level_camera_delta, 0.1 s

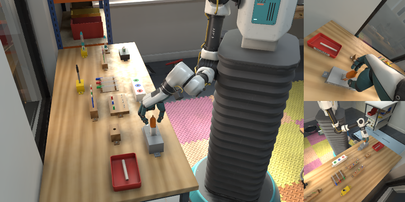R -3 681 851, 0 100 0, -100 0 -4, 34, tips 15 22 124, 24 71 125, 7 71 126, -10 41 61, -22 40 55. Base. Camera 804, -1 57 82, 100 1 0

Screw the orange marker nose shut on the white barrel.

R499500499499441500499t500500500i500500500m500501500r500500502l500500502 B500500500
